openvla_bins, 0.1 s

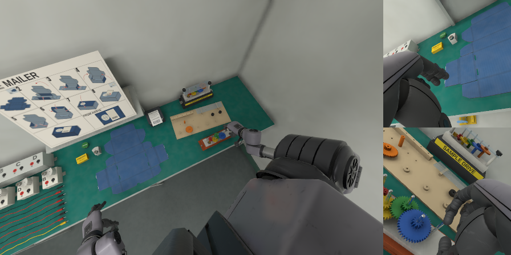R 252 32 884, -4 32 94, -50 -83 26, 8, tips 16 30 109, 22 62 110, 5 44 74, -11 40 66, -27 38 59. L -397 417 614, 0 36 93, 74 62 -24, 96, tips 15 12 123, 26 -105 124, 5 -106 125, -16 -106 122, -40 -102 103. Base. Camera 1729, 0 -36 -93

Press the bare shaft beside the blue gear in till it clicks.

120 122 121 128 128 128 36 128 127 128 128 129 128 128 128 128 128 128 128 128 128 128 128 128 128 128 128 128 255 128 128 128 128 128 128 128 128 128 128 128 128 128 128 128 128 128 128
